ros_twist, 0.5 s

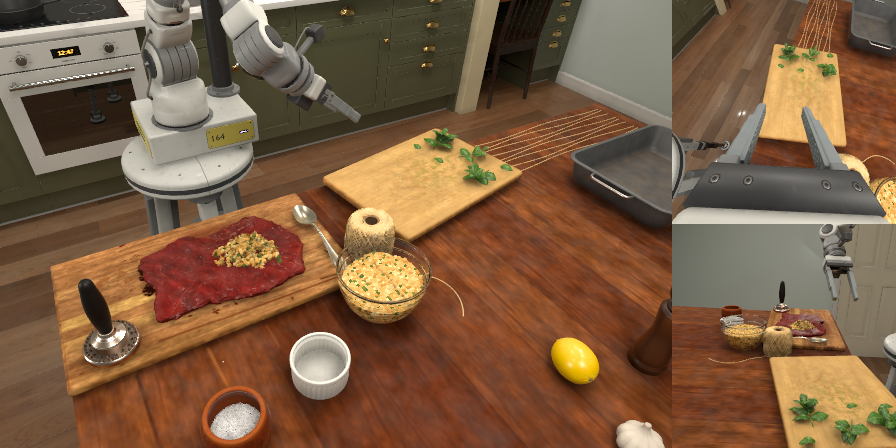R 403 239 214, -15 74 -66, 98 22 2, 53. Camera 1155 -205 641, -67 39 -64, 49 87 2

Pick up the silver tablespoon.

twist: {linear: {x: 0.066, y: -0.076, z: -0.063}, angular: {x: -0.24, y: 0.20, z: -1.11}}
gripper: {position: 0.046}
